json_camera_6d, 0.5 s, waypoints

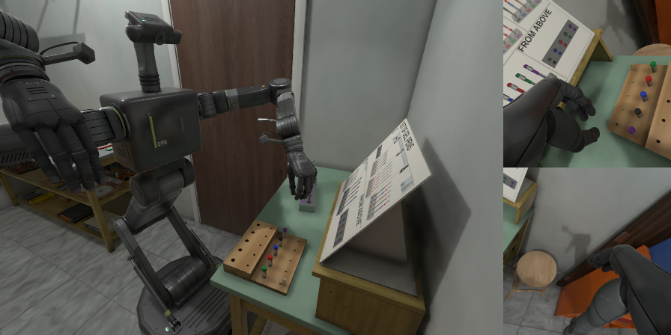R -274 2 375, 2 91 42, 80 24 -56, 96, tips 15 -12 123, 21 106 124, 4 106 125, -13 107 122, -28 104 102. L 147 87 769, -2 92 39, -39 -36 85, 17, tips 15 -31 125, 23 -63 125, 6 -62 125, -10 -41 66, -21 -39 59. Base. Camera 589, -2 -91 -42
{"right": {"position": [-0.274, 0.002, 0.375], "rotation": [0.606, -0.347, 0.715, 0.795, 0.241, -0.557], "gripper": 0.096, "thumb": [0.015, -0.012, 0.123], "index": [0.021, 0.106, 0.124], "middle": [0.004, 0.106, 0.125], "ring": [-0.013, 0.107, 0.122], "little": [-0.028, 0.104, 0.102]}, "left": {"position": [0.147, 0.087, 0.769], "rotation": [-0.921, 0.130, -0.367, -0.389, -0.365, 0.846], "gripper": 0.017, "thumb": [0.015, -0.031, 0.125], "index": [0.023, -0.063, 0.125], "middle": [0.006, -0.062, 0.125], "ring": [-0.010, -0.041, 0.066], "little": [-0.021, -0.039, 0.059]}, "base": [0.000, 0.000, 0.000]}

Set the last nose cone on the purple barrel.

{"right": {"position": [-0.274, 0.002, 0.374], "rotation": [0.606, -0.348, 0.715, 0.795, 0.241, -0.557], "gripper": 0.096, "thumb": [0.015, -0.012, 0.123], "index": [0.021, 0.106, 0.124], "middle": [0.004, 0.106, 0.125], "ring": [-0.013, 0.107, 0.122], "little": [-0.028, 0.104, 0.102]}, "left": {"position": [0.103, 0.244, 0.638], "rotation": [-0.996, -0.041, -0.082, -0.059, -0.391, 0.919], "gripper": 0.017, "thumb": [0.015, -0.030, 0.124], "index": [0.023, -0.063, 0.125], "middle": [0.006, -0.063, 0.125], "ring": [-0.010, -0.041, 0.066], "little": [-0.021, -0.039, 0.059]}, "base": [0.000, 0.000, 0.000]}
